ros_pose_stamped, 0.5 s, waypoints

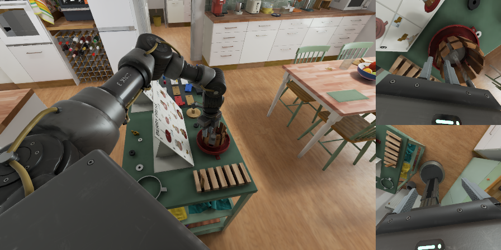R 322 -216 494, 0 0 -100, 0 -100 0, 110. L 581 297 132, 0 0 -100, 98 -20 0, 28. Base. Head 38 46. Camera 114 50 733, 54 43 -73, 62 -78 0
right_pose: {position: {x: 0.3218, y: -0.2157, z: 0.4940}, orientation: {x: -1.000, y: 0.001, z: 0.000, w: 0.001}}
right_gripper: {position: 0.1100}
left_pose: {position: {x: 0.5810, y: 0.2968, z: 0.1322}, orientation: {x: 0.775, y: 0.632, z: 0.001, w: 0.001}}
left_gripper: {position: 0.0280}
base: {forward: 0.0000, left: 0.0000, turn_left: 0.000}
head: {pan: 0.670, tilt: 0.811}

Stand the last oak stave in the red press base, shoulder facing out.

right_pose: {position: {x: 0.3213, y: -0.2160, z: 0.4941}, orientation: {x: -1.000, y: 0.001, z: 0.000, w: 0.001}}
left_pose: {position: {x: 0.5428, y: 0.2760, z: 0.1715}, orientation: {x: 0.807, y: 0.590, z: 0.001, w: 0.002}}
